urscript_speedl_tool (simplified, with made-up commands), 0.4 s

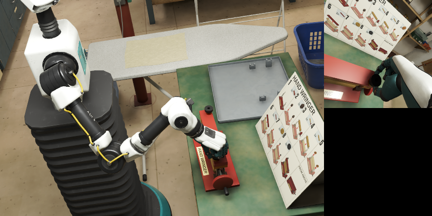R 37 1110 973, -1 100 0, 99 0 -14, 14, tips 8 27 124, 21 68 125, 6 45 75, -10 41 66, -21 40 60. Base. Camera 1291, -9 66 74, 99 14 0

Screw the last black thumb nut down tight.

speedl(in_tool([0.000, 0.000, 0.000, 0.00, 0.00, 0.00]), a=5)
rq_move(201)
set_thumb([0.002, -0.034, 0.005])
set_index([-0.011, 0.034, 0.007])
set_middle([0.000, 0.000, 0.000])
set_ring([0.000, 0.000, 0.000])
set_little([0.000, 0.000, 0.000])
set_base([0.000, 0.000, 0.000])
